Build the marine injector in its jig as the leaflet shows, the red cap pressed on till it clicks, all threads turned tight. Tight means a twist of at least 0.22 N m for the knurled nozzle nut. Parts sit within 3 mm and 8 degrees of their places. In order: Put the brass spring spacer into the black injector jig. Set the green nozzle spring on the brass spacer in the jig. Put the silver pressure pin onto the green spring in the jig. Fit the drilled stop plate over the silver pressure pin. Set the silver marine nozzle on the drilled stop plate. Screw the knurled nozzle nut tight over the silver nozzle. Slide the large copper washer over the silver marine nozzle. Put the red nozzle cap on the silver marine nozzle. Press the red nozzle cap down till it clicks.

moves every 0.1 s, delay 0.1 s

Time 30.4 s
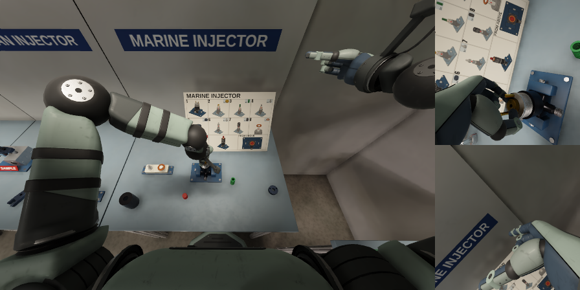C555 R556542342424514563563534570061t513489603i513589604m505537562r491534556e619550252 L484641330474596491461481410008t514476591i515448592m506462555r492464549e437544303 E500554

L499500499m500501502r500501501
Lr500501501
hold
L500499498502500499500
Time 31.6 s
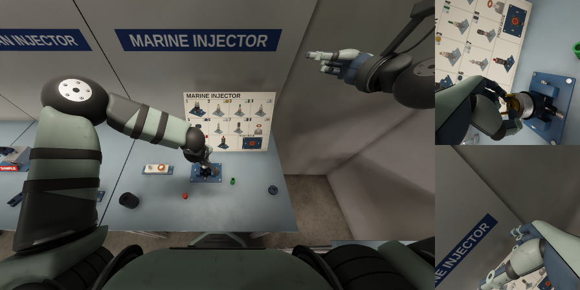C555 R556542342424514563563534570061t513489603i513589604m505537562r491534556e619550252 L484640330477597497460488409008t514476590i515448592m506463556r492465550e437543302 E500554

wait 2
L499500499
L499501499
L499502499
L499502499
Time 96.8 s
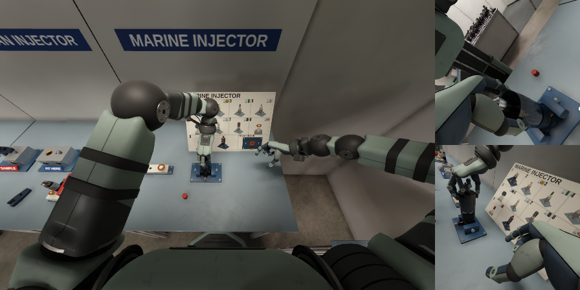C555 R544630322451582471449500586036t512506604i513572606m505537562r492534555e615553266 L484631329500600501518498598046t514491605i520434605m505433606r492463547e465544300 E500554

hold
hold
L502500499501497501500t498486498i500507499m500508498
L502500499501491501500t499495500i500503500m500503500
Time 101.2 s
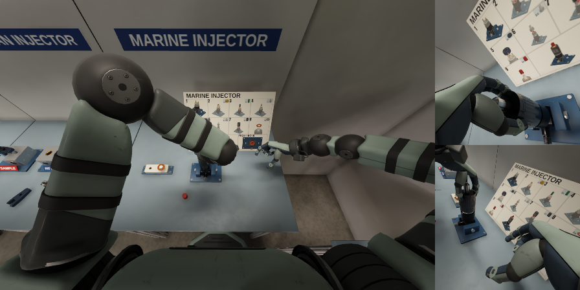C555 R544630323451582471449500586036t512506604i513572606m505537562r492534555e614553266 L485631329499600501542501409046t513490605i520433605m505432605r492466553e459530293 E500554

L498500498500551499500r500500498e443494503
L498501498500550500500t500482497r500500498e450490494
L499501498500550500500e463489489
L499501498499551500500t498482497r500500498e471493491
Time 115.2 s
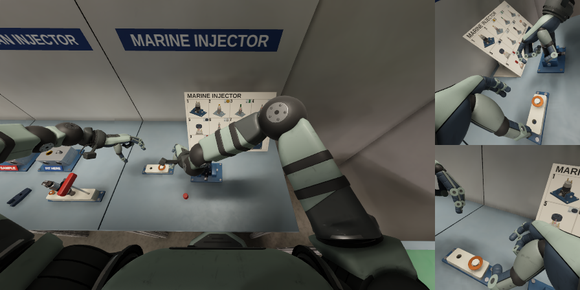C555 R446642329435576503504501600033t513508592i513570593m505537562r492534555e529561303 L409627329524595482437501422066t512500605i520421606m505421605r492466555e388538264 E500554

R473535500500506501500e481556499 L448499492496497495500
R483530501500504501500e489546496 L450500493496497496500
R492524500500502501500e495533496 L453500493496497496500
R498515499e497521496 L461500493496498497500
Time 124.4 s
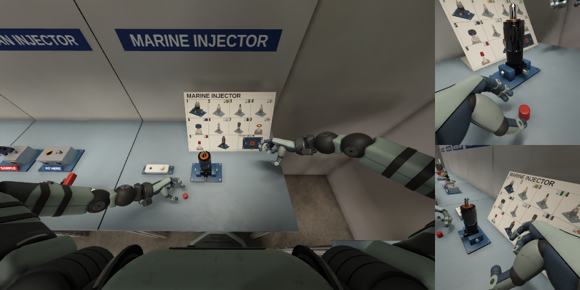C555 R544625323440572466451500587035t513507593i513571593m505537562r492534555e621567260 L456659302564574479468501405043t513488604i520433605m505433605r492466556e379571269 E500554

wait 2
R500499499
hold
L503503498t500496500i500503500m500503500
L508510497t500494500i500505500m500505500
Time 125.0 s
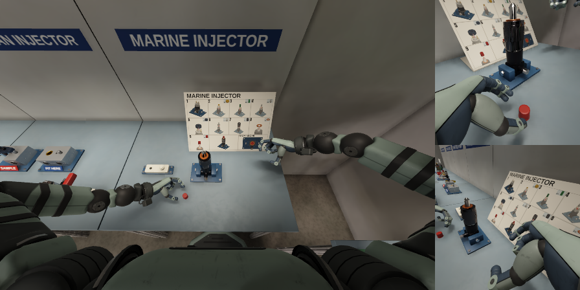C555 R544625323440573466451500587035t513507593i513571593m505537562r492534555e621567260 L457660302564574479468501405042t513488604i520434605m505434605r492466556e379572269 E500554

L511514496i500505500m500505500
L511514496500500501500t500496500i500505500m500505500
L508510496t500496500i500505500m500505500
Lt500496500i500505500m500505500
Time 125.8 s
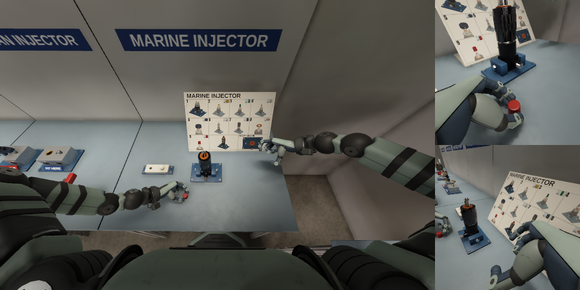C555 R544625323440573466451500587035t513507593i513571593m505537562r492534555e621567260 L461666300563574479468501405020t513478605i520446605m505446605r492466556e383577275 E500554

Lt500501500i500501500m500505500
Lt500493498i499503499m500502499r500500499
Lt501485496i499506498m500504497r500500497
Lt502479493i499508497m499507496
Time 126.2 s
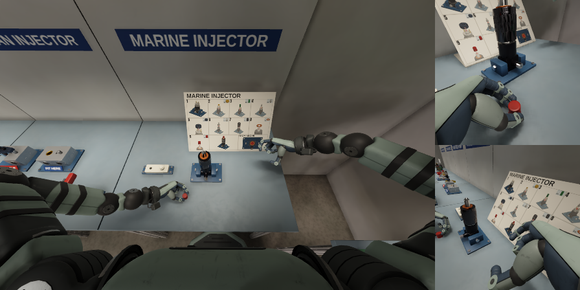C555 R544625323440572466451500587035t513507593i513571593m505537562r492534555e621567260 L461666300563574479468501405016t513477604i520448605m505448605r492466555e383577275 E500554

Lt502482494i499508497
Li499509497m499510496r500500498
Lt501484495m500510496r500500498
Lr500500498
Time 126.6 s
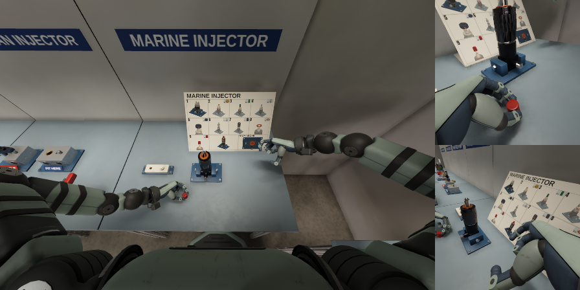C555 R544625323440572466451500587035t513507593i513571593m505537562r492534555e621567260 L461665300563574479468501405014t513475604i520448605m505447605r492466552e383577275 E500554

hold
L499500500r500500498
L498501500
hold
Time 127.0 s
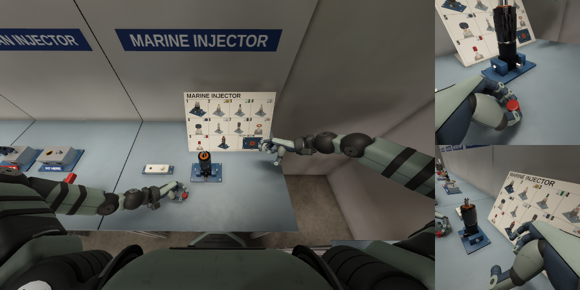C555 R544625323440572466451500587035t513507593i513571593m505537562r492534555e621567260 L461666300563574479468501405014t513475604i521449605m505447605r492466550e383577275 E500554

Lr500499498
hold
L499499499
L500491499500501500500
L501481500r499499499
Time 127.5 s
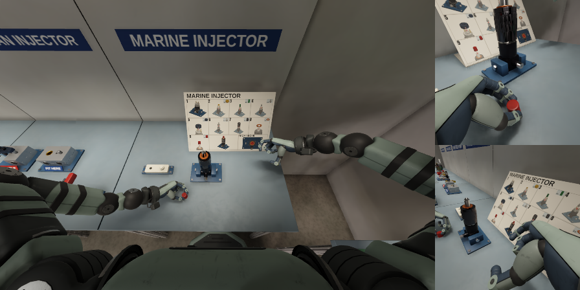C555 R544625323440572466451500587035t513507593i513571593m505537562r492534555e621567260 L461665300563574479468500405014t513475604i521449605m505447605r492465548e382575274 E500554

L502469502500502500500e493480486
L504461505500503500500
L508456510500504500500
L512455514500504500500
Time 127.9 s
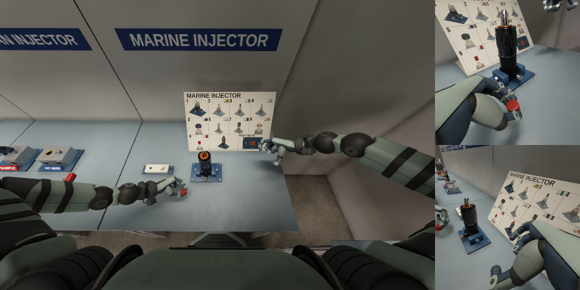C555 R544625323440573466451500587035t513507593i513571593m505537562r492534555e621567260 L462651302563574477465500406014t513475604i521449605m505447605r491464547e380565269 E500554

L515456519500505500500
L517457522500505500500
L518459523500505500500
L519460524500505500500
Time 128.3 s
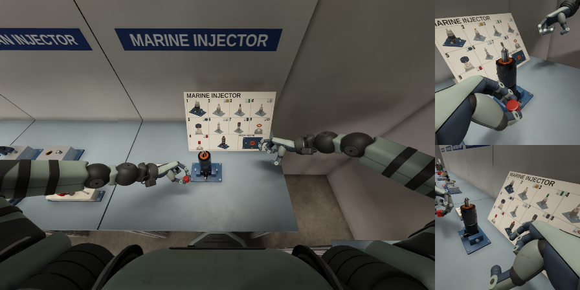C555 R544625323440572466451500587035t513507593i513571593m505537562r492534555e621567260 L469631312561574472458500409014t513475604i521449605m505447605r491464547e385551272 E500554

L520461525500505500500
L521463526500505500500
L521470527501504499500
L520480526501504499500
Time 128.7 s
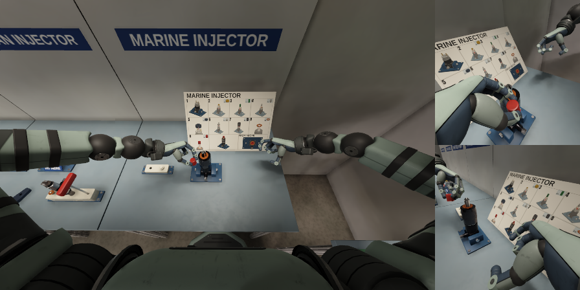C555 R544625323440572466451500587035t513507593i513571593m505537562r492534555e621567260 L478616323559574468452500413014t513475604i521449605m505447605r491464547e394541278 E500554

L516493521
L511503514500501500500
L505505507
L501502501t503483494
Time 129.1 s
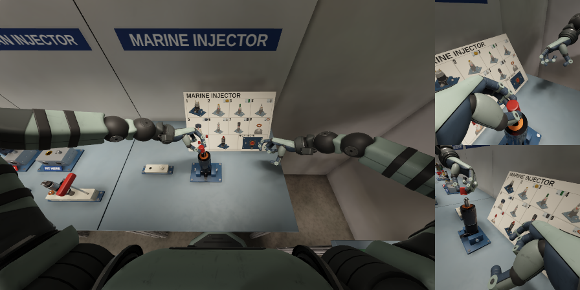C555 R544625322440572466451500587035t513507593i513571593m505537562r492534555e621567260 L483615330558574466449500414014t513475604i521449605m505447605r491464547e400541284 E500554

hold
hold
hold
hold
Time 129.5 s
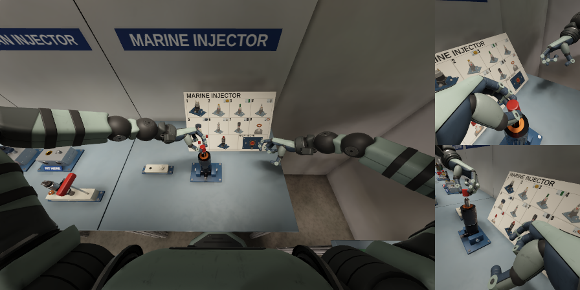C555 R544625323440572466451500587035t513507593i513571593m505537562r492534555e621567260 L484615330558574467449501414014t514475604i521449605m505447605r491464547e400541284 E500554

L500500499502500501500
L500500498503501503500
L500501497504501504500
L500501497505500505500
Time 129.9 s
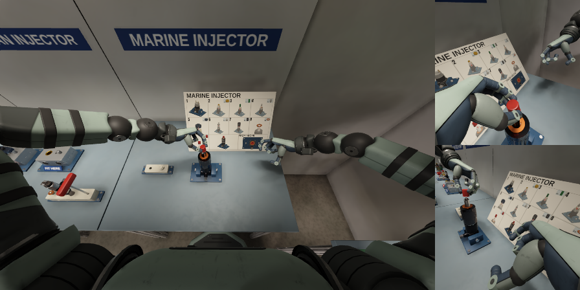C555 R544625323440572466451500587035t513507593i513571593m505537562r492534555e621567260 L484615329555577469449502414014t514475604i521449605m505447605r491464547e401540284 E500554

L501501497505500505500
L501501497504500504500
L500505498t501484495i498509497
L499509499
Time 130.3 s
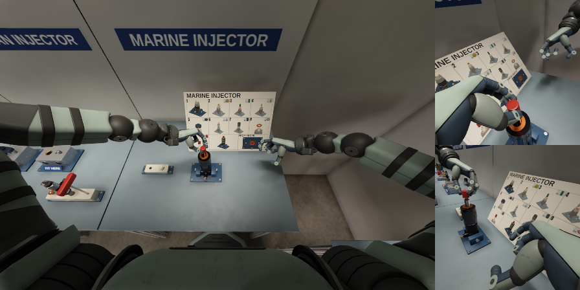C555 R544625323440572466451500587035t513507593i513571593m505537562r492534555e621567260 L484616329551582473449504414014t514475604i521449605m505447605r491464547e402538284 E500554

L499511499
L499510499
L500506499
L500502499
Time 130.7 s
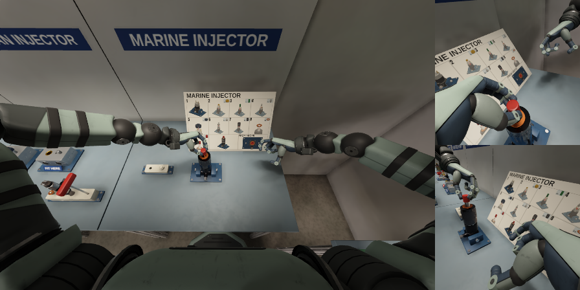C555 R544625323440572466451500587035t513507593i513571593m505537562r492534555e621567260 L484621329551582473449504414014t513475604i521449605m505447605r491464547e403540286 E500554

L500500499501500500500
hold
L499499498
hold
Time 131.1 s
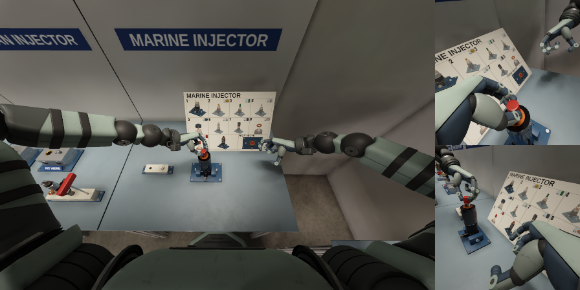C555 R544625323440572466451500587035t513507593i513571593m505537562r492534555e621567260 L484621329551582474449505414014t513475604i520449605m505448605r491464547e402540286 E500554

Lt502487496i498506498m500508496
Lt501496499i499502499m500503499
Lt500501500i501500500m500499500
Li501500500
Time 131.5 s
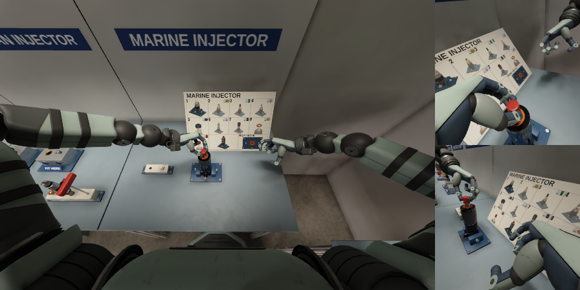C555 R544625323440572466451500587035t513507593i513571593m505537562r492534555e621567260 L484621329551582474449504414017t513477604i520448605m506447605r491464547e402540286 E500554

Li500499500m500499500
Lt500501500m500499500
Lt500503500i500497500m500497500
Lt500505500i500493500m500494500r500501502
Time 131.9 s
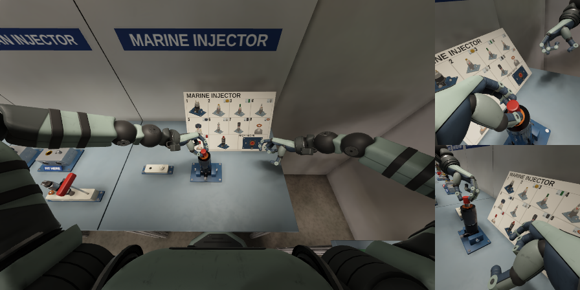C555 R544625323440572466451500587035t513507593i513571593m505537562r492534555e621567260 L484621329551582474449505414020t513478604i521446605m506445605r491464547e402540286 E500554

Lt500504500m500495500r500501504
Lt500501500i499496500r500501504
L499498499r501501505
L499492499501500501500r501501504e498498498
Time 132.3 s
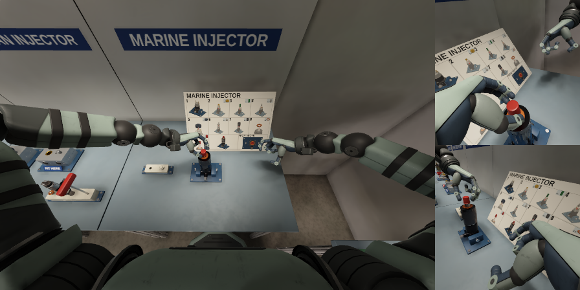C555 R544625323440572466451500587035t513507593i513571593m505537562r492534555e621567260 L484621329551582474449504414028t513481604i520440605m506440605r491465552e402540286 E500554

L500486499503500501500r500501504
L500486498507499503500
L499489497511499505500r500500501
L499489496513499506500
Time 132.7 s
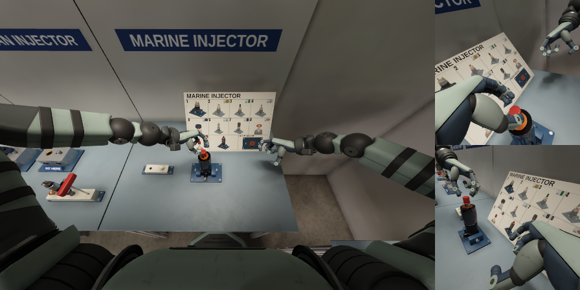C555 R544625323440572466451500587035t513507593i513571593m505537562r492534555e621567260 L484616329548586482449510414028t513481604i520440605m506440605r491466555e402537283 E500554

L499490497513499506500
L500494498509499504500
hold
hold
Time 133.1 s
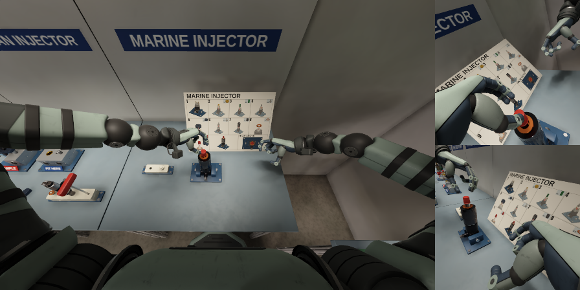C555 R544625323440572466451500587035t513507593i513571593m505537562r492534555e620567260 L484614329543590494450518416028t513481604i520440605m506440605r492466555e402534281 E500554

hold
Lt503498500i500496500
L499499498t524487498i502480500m500490502r500501506
Lt540470488i502461493m500470503r499493528
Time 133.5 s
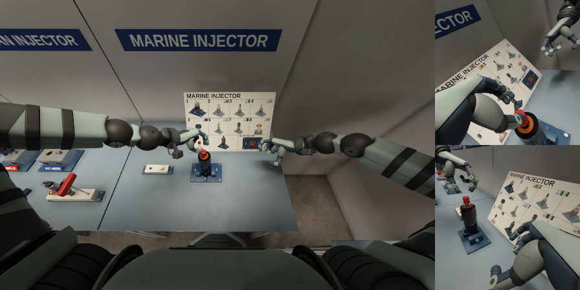C555 R544625323440572466451500587035t513507593i513571593m505537562r492534555e621567260 L484614329543590494450518416031t527475604i521428606m506434607r492467559e402534281 E500554

Lt539455474i502454484m499447492r496459545
Lt517449464i501464480m498449483r494422526
Lt495458468i500480486m498463479r495423500
Lt489475480i500491492
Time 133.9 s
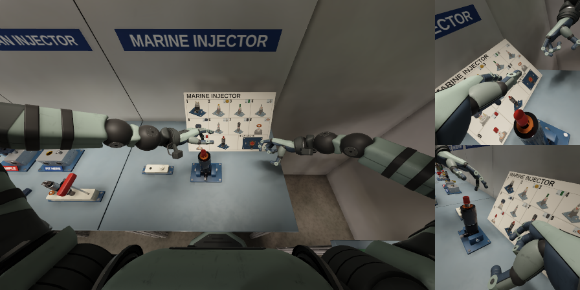C555 R544625323440572466451500587035t513507593i513571593m505537562r492534555e621567260 L484614329543590494450518416026t555419566i522384587m504376591r486390592e402534281 E500554

Lt493491493i499500500m500494495
Lt498505504i495516513m499518512r500504502
Lt495517511i492544522m499561515r502541515
Lt486529511i493566517m501584487r505575496
